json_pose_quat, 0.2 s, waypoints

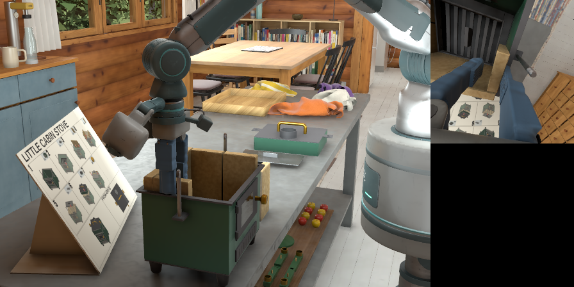R 625 305 202, 0 1 -100, 29 96 1, 36. Base. Camera 479 1291 590, 5 -96 -29, -100 -5 0
{"arm": {"position": [0.625, 0.305, 0.202], "rotation": [0.001, 0.149, 0.989, 0.006], "gripper": 0.036}, "base": [0.000, 0.000, 0.000]}

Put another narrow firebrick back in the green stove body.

{"arm": {"position": [0.625, 0.306, 0.209]}}
